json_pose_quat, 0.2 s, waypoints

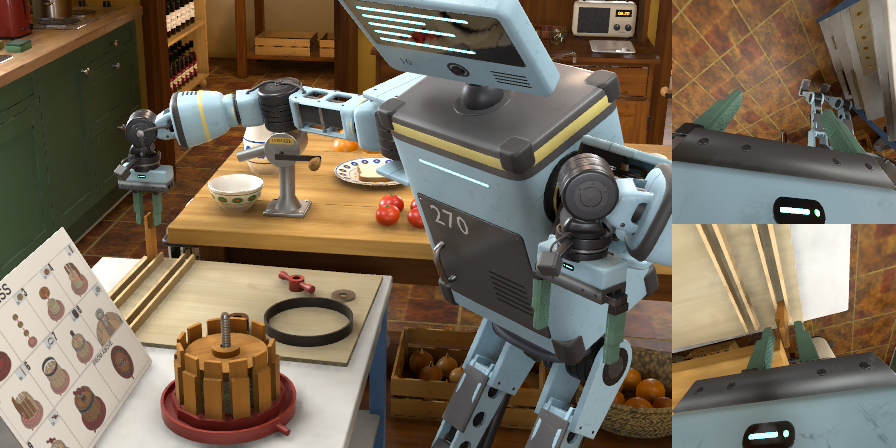R 353 -769 121, 1 0 -100, 67 -74 1, 29. L 306 411 310, -1 0 -100, 0 -100 0, 110. Base. Camera 1270 1205 944, -55 -75 -37, -81 59 0
{"right": {"position": [0.353, -0.769, 0.121], "rotation": [0.002, 0.933, 0.361, 0.003], "gripper": 0.029}, "left": {"position": [0.306, 0.411, 0.310], "rotation": [0.000, 1.000, 0.000, -0.003], "gripper": 0.110}, "base": [0.000, 0.000, 0.000]}

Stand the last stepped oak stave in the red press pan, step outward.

{"right": {"rotation": [0.002, 0.932, 0.361, 0.003], "gripper": 0.000}, "left": {"position": [0.306, 0.410, 0.310], "rotation": [0.001, 1.000, 0.000, -0.001]}}
